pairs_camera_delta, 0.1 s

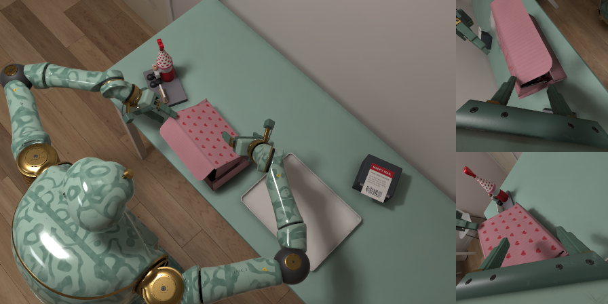R 40 -51 1402, -37 -36 86, 92 1 40, 96. L -201 -115 1442, 70 42 58, -68 14 72, 65. Base. Camera 1439, 1 -38 -93

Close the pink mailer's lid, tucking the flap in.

R: position x=-31 y=-33 z=+30 rotation rx=-1.5 ry=-2.9 rz=+2.2 | L: position x=+0 y=+0 z=-1 grip=-1 | base forward=+0 left=+0 turn_left=+0.0
